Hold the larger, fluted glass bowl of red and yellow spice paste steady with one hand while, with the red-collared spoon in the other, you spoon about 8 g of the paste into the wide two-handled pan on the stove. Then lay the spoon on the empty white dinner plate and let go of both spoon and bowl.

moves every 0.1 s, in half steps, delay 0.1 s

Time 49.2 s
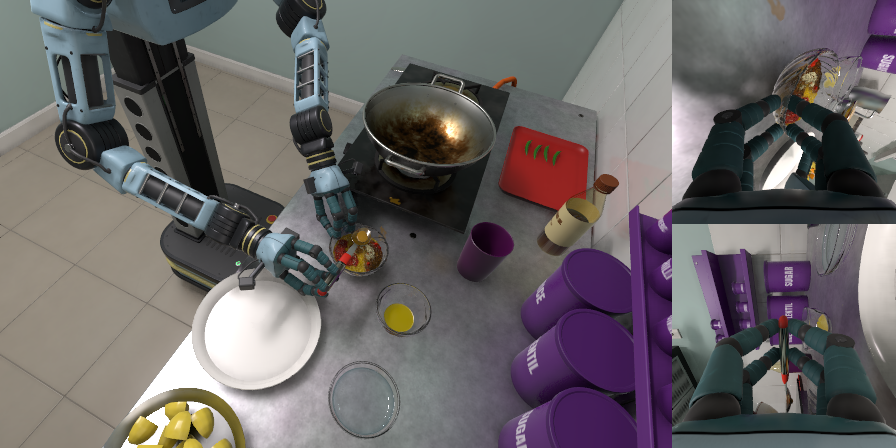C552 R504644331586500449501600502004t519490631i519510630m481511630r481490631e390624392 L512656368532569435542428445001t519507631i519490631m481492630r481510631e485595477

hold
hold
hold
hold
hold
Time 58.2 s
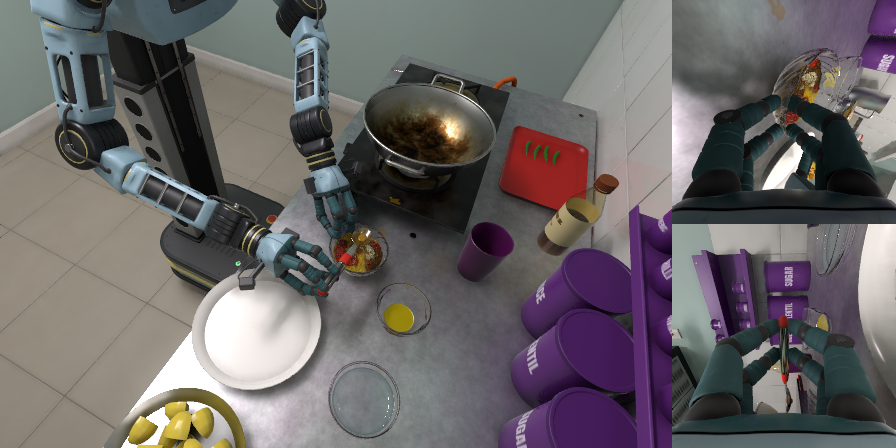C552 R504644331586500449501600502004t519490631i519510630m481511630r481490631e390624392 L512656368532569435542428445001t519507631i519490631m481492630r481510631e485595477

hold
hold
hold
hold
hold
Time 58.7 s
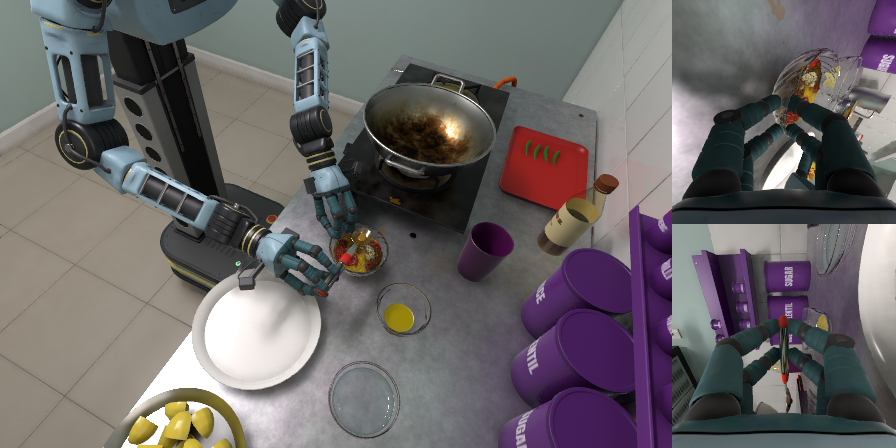C552 R504644331586500449501600502004t519490631i519510630m481511630r481490631e390624392 L512656368532569435542428445001t519507631i519490631m481492630r481510631e485595477

hold
hold
hold
hold
hold
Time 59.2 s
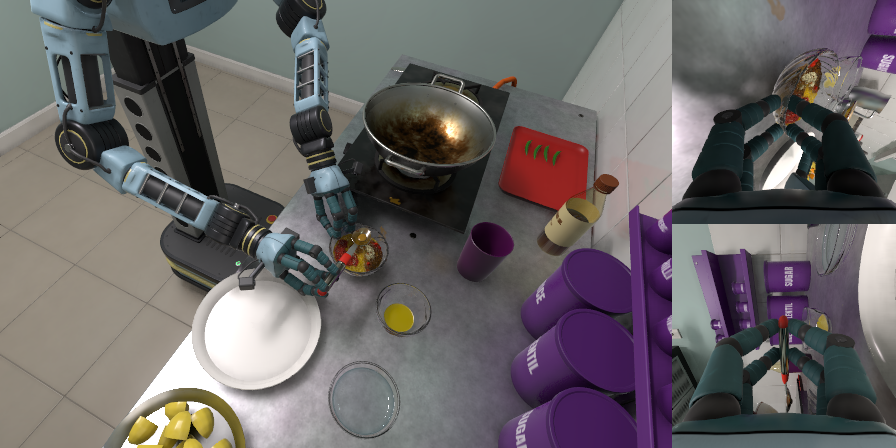C552 R504644331586500449501600502004t519490631i519510630m481511630r481490631e390624392 L512656368532569435542428445001t519507631i519490631m481492630r481510631e485595477

hold
hold
Lt500492496m500514493r500484492
hold
hold
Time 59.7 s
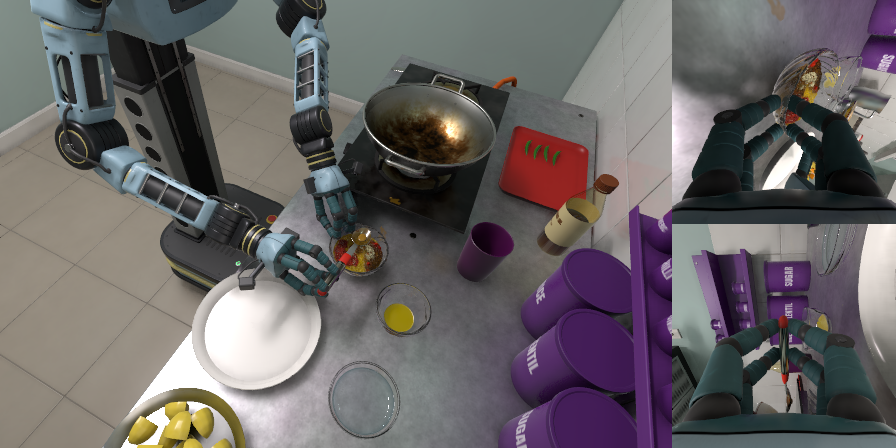C552 R504644331586500449501600502004t519490631i519510630m481511630r481490631e390624392 L512656368532569435542428445001t519507631i519490631m481492630r481510631e485595477

hold
hold
hold
hold
Ri501473484m501471482r501526485
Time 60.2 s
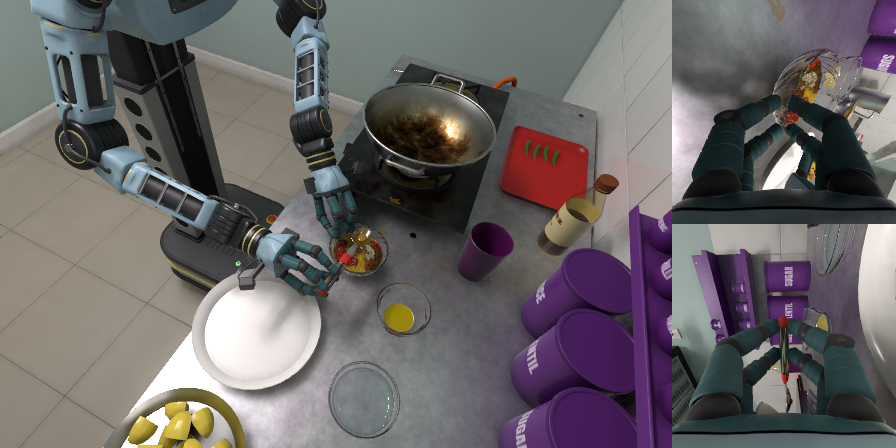C552 R504644331586500449501600502004t519490631i519510630m481511630r481490631e390624392 L512656368532569435542428445001t519507631i519490631m481492630r481510631e485595477

hold
hold
hold
hold
hold
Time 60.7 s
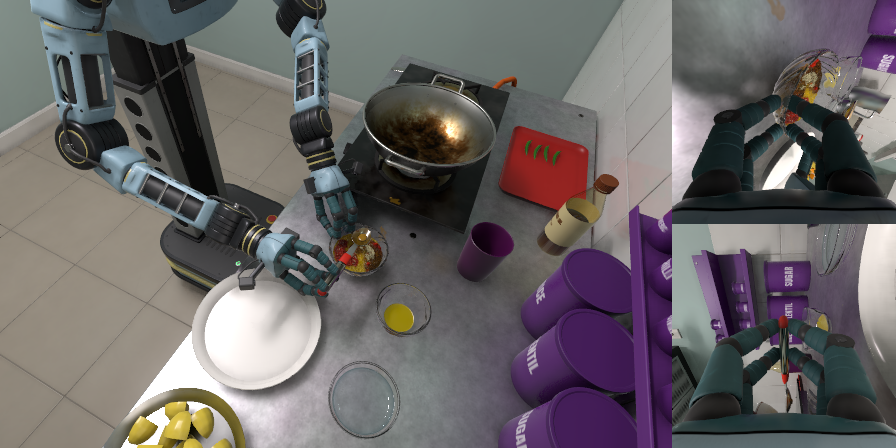C552 R504644331586500449501600502004t519490631i519510630m481511630r481490631e390624392 L512656368532569435542428445001t519507631i519490631m481492630r481510631e485595477

hold
hold
hold
hold
hold
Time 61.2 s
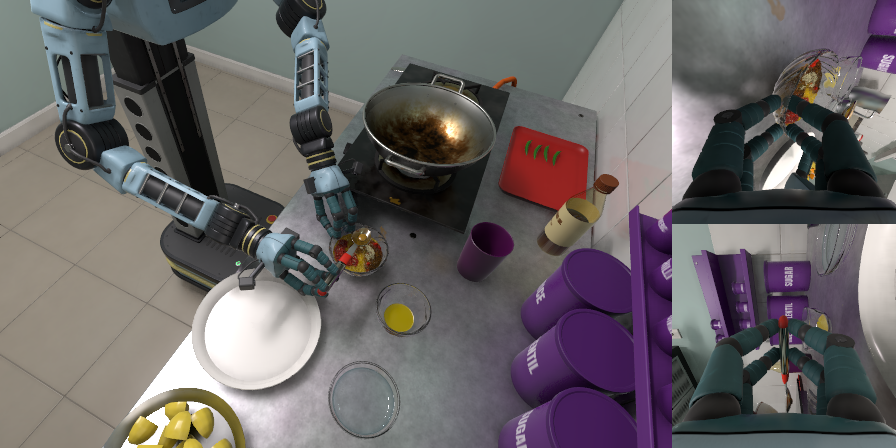C552 R504644331586500449501600502004t519490631i519510630m481511630r481490631e390624392 L512656368532569435542428445001t519507631i519490631m481492630r481510631e485595477

hold
hold
hold
hold
hold
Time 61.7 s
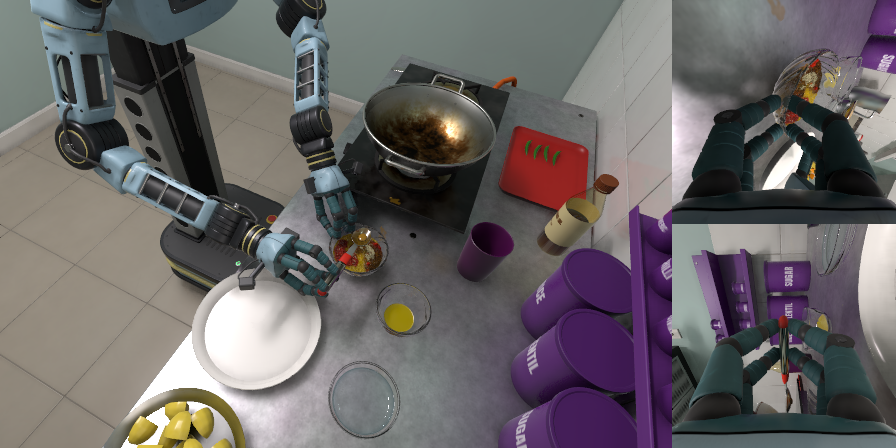C552 R504644331586500449501600502004t519490631i519510630m481511630r481490631e390624392 L512656368532569435542428445001t519507631i519490631m481492630r481510631e485595477

hold
hold
hold
hold
hold
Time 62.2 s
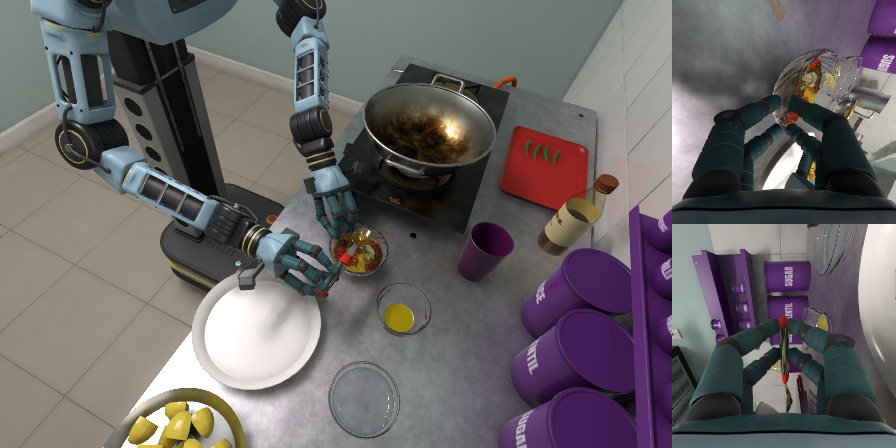C552 R504644331586500449501600502004t519490631i519510630m481511630r481490631e390624392 L512656368532569435542428445001t519507631i519490631m481492630r481510631e485595477

hold
hold
hold
hold
hold
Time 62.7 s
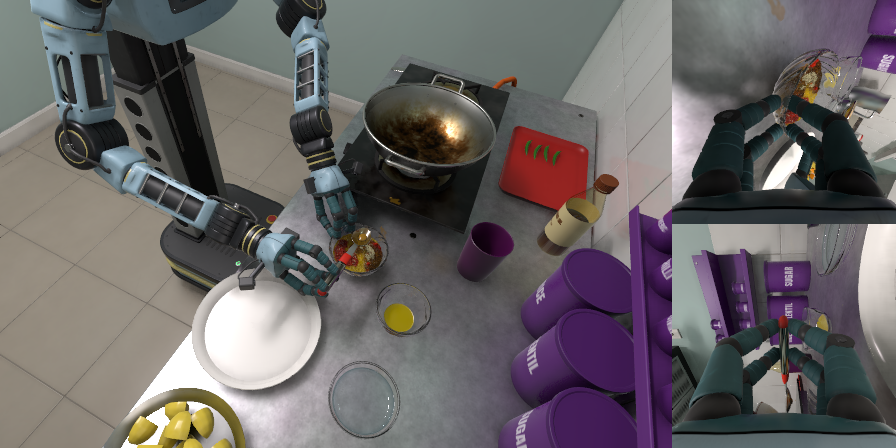C552 R504644331586500449501600502004t519490631i519510630m481511630r481490631e390624392 L512656368532569435542428445001t519507631i519490631m481492630r481510631e485595477

hold
hold
hold
hold
hold
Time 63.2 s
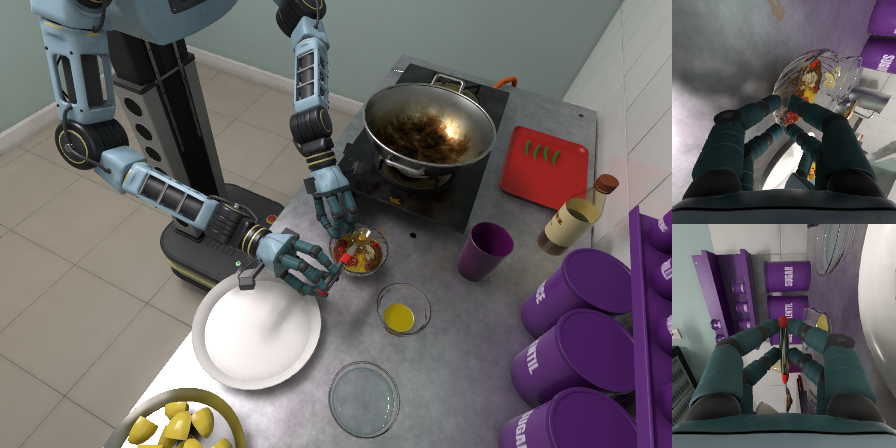C552 R504644331586500449501600502004t519490631i519510630m481511630r481490631e390624392 L512656368532569435542428445001t519507631i519490631m481492630r481510631e485595477

hold
hold
hold
hold
hold
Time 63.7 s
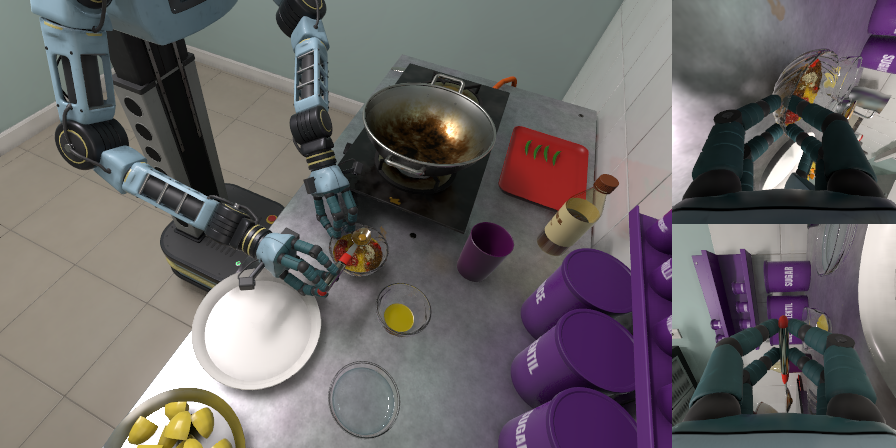C552 R504644331586500449501600502004t519490631i519510630m481511630r481490631e390624392 L512656368532569435542428445001t519507631i519490631m481492630r481510631e485595477

hold
hold
hold
hold
hold
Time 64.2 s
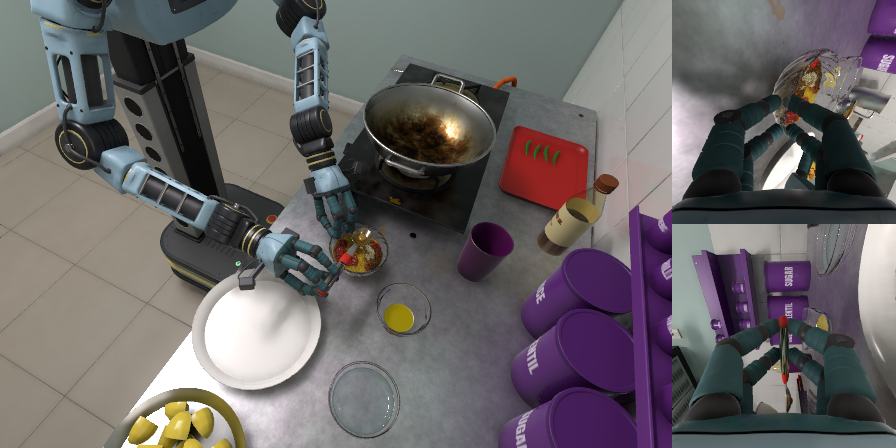C552 R504644331586500449501600502004t519490631i519510630m481511630r481490631e390624392 L512656368532569435542428445001t519507631i519490631m481492630r481510631e485595477

hold
hold
hold
hold
hold
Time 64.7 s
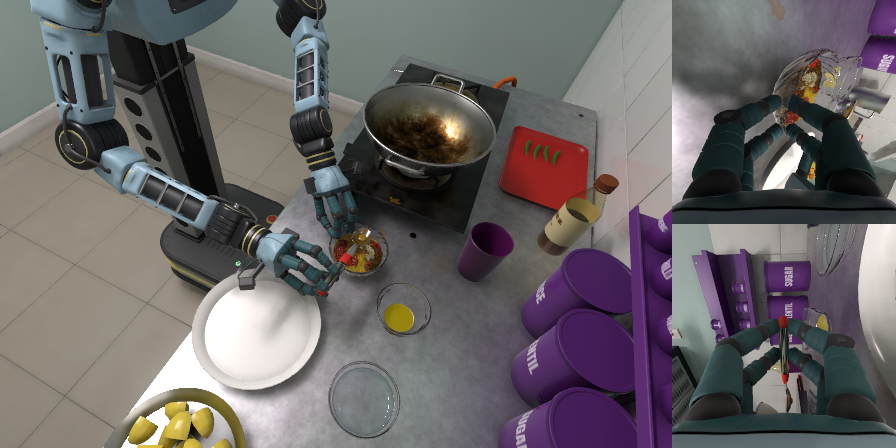C552 R504644331586500449501600502004t519490631i519510630m481511630r481490631e390624392 L512656368532569435542428445001t519507631i519490631m481492630r481510631e485595477

hold
hold
hold
R499496503496500501500
R498492501491500505500
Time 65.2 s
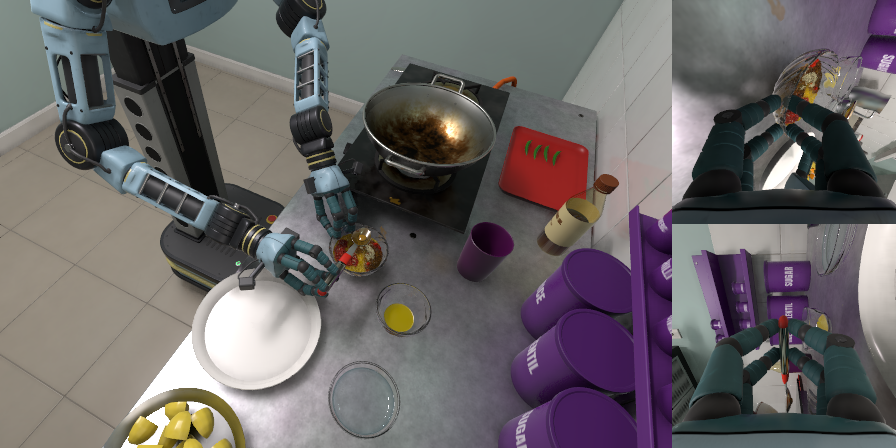C552 R504644331586500449501600502004t519490631i519510630m481511630r481490631e390624392 L512656368532569435542428445001t519507631i519490631m481492630r481510631e485595477

R498488501483500511500
R498482501474500516500
R500480504467500519500
R500478504463500520500
R503478507462500523500
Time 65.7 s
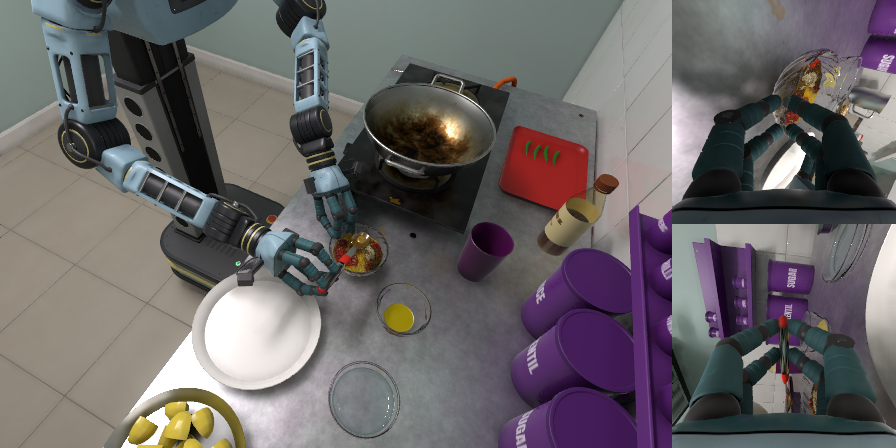C552 R504641330586500449493599489004t519490631i519510630m481511630r481490631e390625394 L512656368532569435542428445001t519507631i519490631m481492630r481510631e485595477

R504478509460500524500
R505480513460500524500t499517492i501474485m501471482r501526485
R505484513462500523500
R505492513465500520500
R505504513468500518500
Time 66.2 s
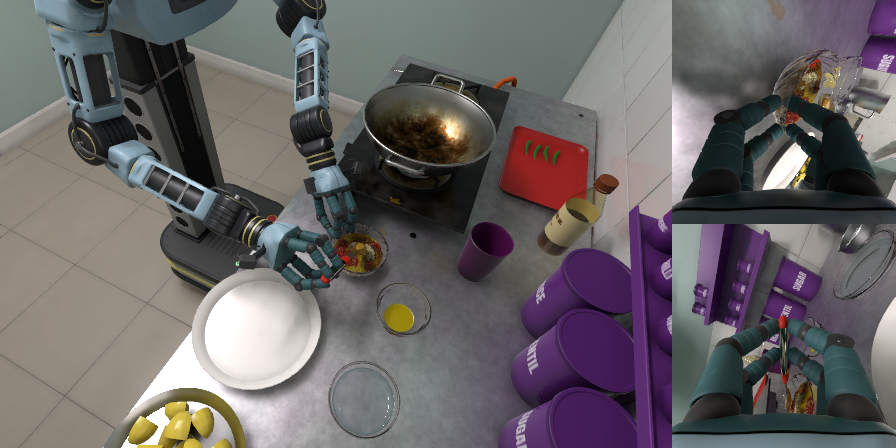C552 R505638332586500449477590462004t518490631i519510630m481511630r481490631e392627399 L512656368532569435542428445001t519507631i519490631m481492630r481510631e485595477

R505512513471500515500
R504520511477500513500
R504518509483500511500
R503516507
R504524511506500498500
